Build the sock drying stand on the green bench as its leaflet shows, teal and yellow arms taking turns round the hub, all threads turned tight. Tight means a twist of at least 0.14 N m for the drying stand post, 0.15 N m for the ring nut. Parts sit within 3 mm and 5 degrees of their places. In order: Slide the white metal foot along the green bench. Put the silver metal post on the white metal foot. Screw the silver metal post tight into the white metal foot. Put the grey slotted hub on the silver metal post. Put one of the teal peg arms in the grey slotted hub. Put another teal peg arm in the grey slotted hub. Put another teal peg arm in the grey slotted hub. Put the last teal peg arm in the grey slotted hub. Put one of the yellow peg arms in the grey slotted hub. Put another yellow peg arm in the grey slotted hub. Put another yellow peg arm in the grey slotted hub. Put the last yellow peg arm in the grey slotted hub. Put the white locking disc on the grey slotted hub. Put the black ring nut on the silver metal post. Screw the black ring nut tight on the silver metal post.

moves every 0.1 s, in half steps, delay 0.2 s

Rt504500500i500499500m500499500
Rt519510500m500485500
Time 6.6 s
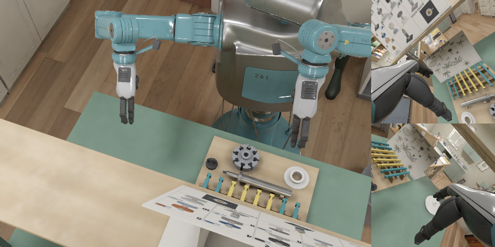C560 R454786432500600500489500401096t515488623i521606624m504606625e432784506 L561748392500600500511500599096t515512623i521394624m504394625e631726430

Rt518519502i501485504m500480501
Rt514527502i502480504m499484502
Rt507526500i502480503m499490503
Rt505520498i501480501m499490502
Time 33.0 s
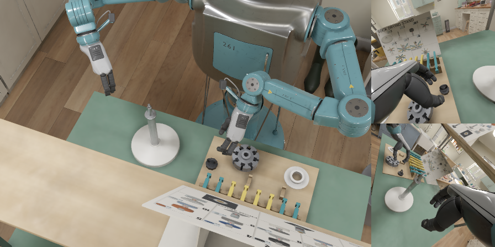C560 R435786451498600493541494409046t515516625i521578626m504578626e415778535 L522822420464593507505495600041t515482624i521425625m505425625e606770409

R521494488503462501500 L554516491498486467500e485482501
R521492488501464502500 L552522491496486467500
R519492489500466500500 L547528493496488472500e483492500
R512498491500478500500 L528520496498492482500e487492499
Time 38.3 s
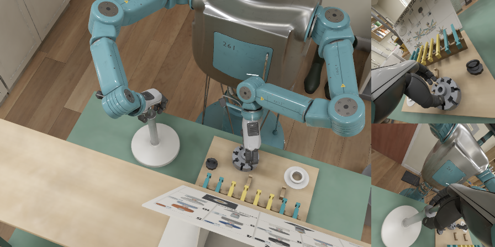C560 R467801432499600500570501571033t515522625i521570626m504570626e438749479 L541835416500600500487500599041t515482624i521425625m505425625e600769409

R501500502499538498500t502519495i500490497m500496498
R501498502499558498500m500496499e468492540 Le500502500
R503498501500582500500t503519495i499488497m500496499
R502498499500598500500e452486573
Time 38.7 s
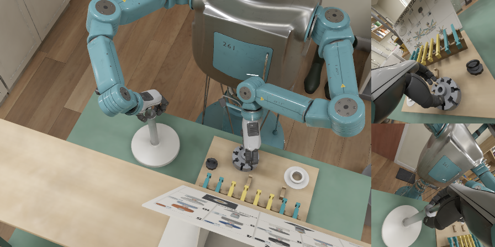C560 R466801432499600500584501554029t514525624i521570625m504569624e433749485 L541835416500600500487500599041t515482624i521425625m505425625e600769409

R502498499499604498500
R502498499499606498500e461480585
R500498500499604498500
R500498500499600498500
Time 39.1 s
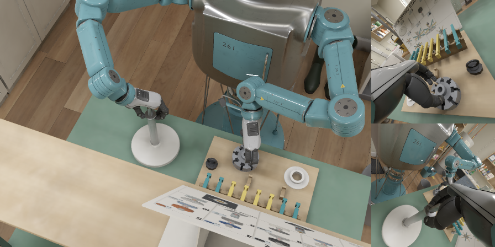C560 R466801432499600500600501496029t514525624i521569625m504568624e426747497 L541835416500600500487500599041t515482624i521425625m505425625e600769409

R501498497499594498500
R501498497499588498500
R501498497499582498500
R499498498500576500500e528442511
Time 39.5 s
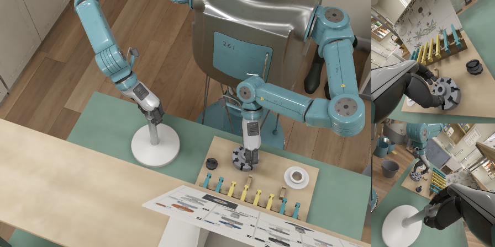C560 R466801432500600501566501425029t514525624i521569625m504568624e423738513 L541835416500600500487500599041t515482624i521425625m505425625e600769409

R499498498500570500500e522462501
R499500498500570500500e511488490
R499500498501578502500e502508476
R499498496499582503500e501520461
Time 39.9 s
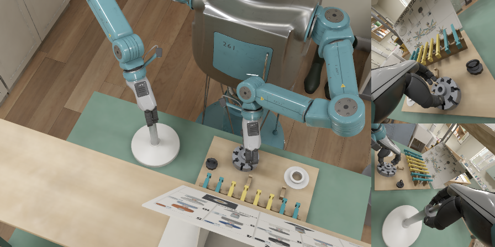C560 R466801432501600501523501403029t514525624i521569625m504568624e426730515 L541835416500600500487500599041t515482624i521425625m505425625e600769409

R499498496498558501500
R499498496498524501500
hold
Rt505519495
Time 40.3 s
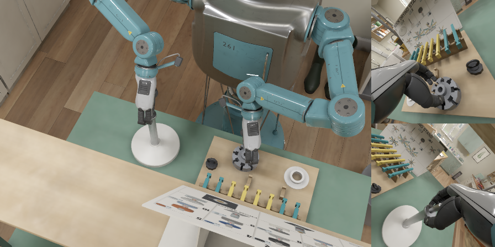C560 R466801432501600500473500404029t513525624i521569625m504568624e427732510 L541835416500600500487500599041t515482624i521425625m505425625e600769409

R496498495501506502500
R497498497503540501500
R497498497503580501500
R499500496501602502500
